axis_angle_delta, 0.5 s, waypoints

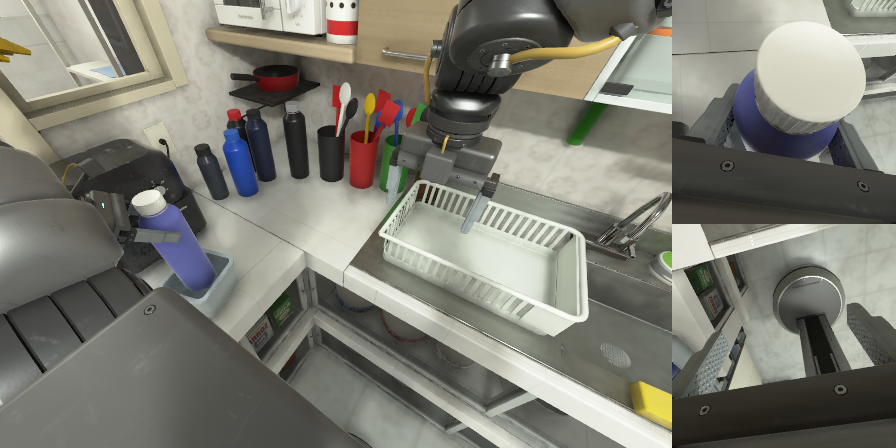R 448 90 373, 0 0 -100, 0 -100 0, 110. L 241 542 264, 72 -26 -64, -34 -94 0, 74. Head 33 45. Camera 119 45 639, 59 39 -70, 55 -84 0

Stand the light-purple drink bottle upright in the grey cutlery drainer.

left position: -0.1 0.0 -6.2; rotation: 0.21 0.82 0.54 0.2; gripper: 7.1
